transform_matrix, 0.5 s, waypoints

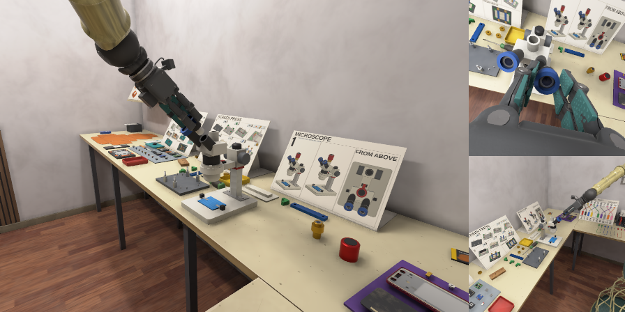R 667 -249 323, 71 -3 -70, -6 -100 -2, 36. Base. Camera 299 -826 393, 66 70 -25, 73 -68 2
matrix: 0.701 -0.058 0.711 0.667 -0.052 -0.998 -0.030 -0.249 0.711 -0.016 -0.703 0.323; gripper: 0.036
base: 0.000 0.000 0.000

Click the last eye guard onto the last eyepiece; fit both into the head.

matrix: 0.689 -0.041 0.724 0.674 -0.034 -0.999 -0.024 -0.234 0.724 -0.009 -0.690 0.312; gripper: 0.025
